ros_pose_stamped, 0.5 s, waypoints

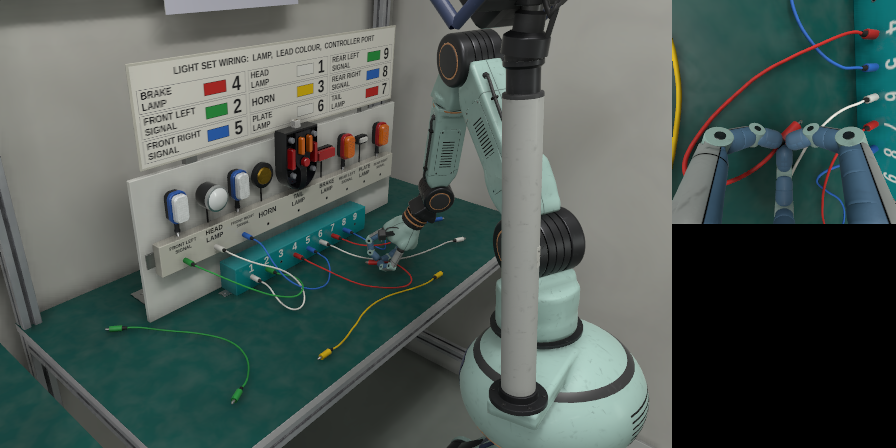R 395 -142 35, 48 19 -86, 71 -65 25, 6, tips 0 -11 132, 9 5 130, -10 6 132. Base. Camera -292 937 774, 54 -71 -44, -79 -62 2
pose: {position: {x: 0.3947, y: -0.1416, z: 0.0345}, orientation: {x: 0.870, y: 0.416, z: 0.265, w: 0.019}}
gripper: {position: 0.0061}
thumb: {thumb_x: 0.0000, thumb_y: -0.0111, thumb_z: 0.1318}
index: {index_x: 0.0094, index_y: 0.0055, index_z: 0.1299}
middle: {middle_x: -0.0096, middle_y: 0.0059, middle_z: 0.1317}
base: {forward: 0.0000, left: 0.0000, turn_left: 0.000}

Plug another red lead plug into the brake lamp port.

pose: {position: {x: 0.3955, y: -0.1418, z: 0.0395}, orientation: {x: 0.868, y: 0.417, z: 0.268, w: 0.022}}
gripper: {position: 0.0000}
thumb: {thumb_x: 0.0000, thumb_y: -0.0071, thumb_z: 0.1298}
index: {index_x: 0.0064, index_y: 0.0035, index_z: 0.1289}
middle: {middle_x: -0.0045, middle_y: 0.0008, middle_z: 0.1282}
